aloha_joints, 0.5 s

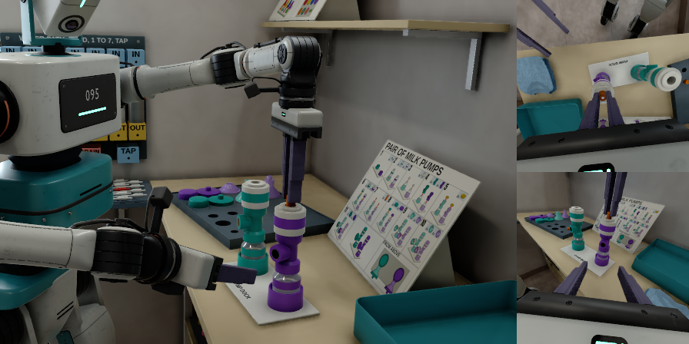R joints 57 72 -75 107 -39 35 -77, 476 -156 149, 31 86 -41, 94 -34 0, 73. L joints 102 6 -89 59 99 -98 -93, 543 24 234, 0 0 -100, -55 83 0, 16. Torso joints 380. Base. Camera 714 -959 529, -23 94 -25, 97 24 3
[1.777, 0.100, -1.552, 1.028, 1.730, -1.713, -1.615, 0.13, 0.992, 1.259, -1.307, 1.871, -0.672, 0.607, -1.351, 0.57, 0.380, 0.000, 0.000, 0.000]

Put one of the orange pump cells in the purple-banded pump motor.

[1.757, 0.099, -1.557, 1.029, 1.721, -1.703, -1.616, 0.24, 0.992, 1.259, -1.307, 1.870, -0.672, 0.607, -1.351, 0.57, 0.380, 0.000, 0.000, 0.000]
